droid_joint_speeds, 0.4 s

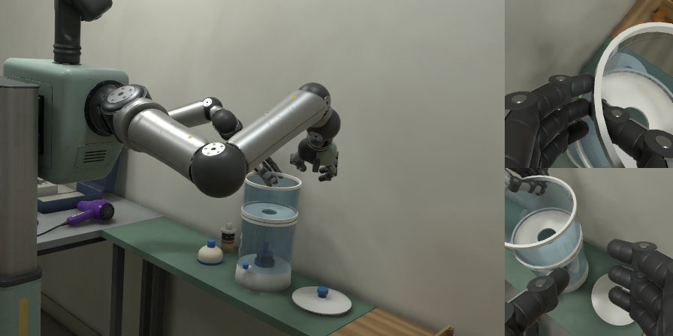R joints 124 108 -98 112 -68 24 159, 474 -476 1203, 64 47 -61, 59 -81 0, 32, tips 0 -25 145, 23 24 146, 0 24 147, -23 24 146. L joints 62 -3 -47 72 -66 -30 163, 618 -240 1099, 27 -70 -66, -87 -47 15, 0, tips 0 8 144, 23 -4 146, 0 -6 146, -23 -6 146. Torso joints 807. Camera -698 -1248 1506, 75 62 -22, 65 -75 9

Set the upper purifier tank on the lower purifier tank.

[0.00, 0.00, 0.00, 0.00, 0.00, 0.00, 0.00, 0.75, 0.000, 0.000, 0.000, 0.000, 0.000, 0.000, 0.000, 0.000, 0.000, 0.000, 0.000, 0.000, -0.05, -0.01, 0.05, -0.06, 0.01, 0.03, -0.06, 1.00, 0.000, 0.000, 0.000, 0.000, 0.000, 0.000, 0.000, 0.000, 0.000, 0.000, 0.000, 0.000, 0.001]
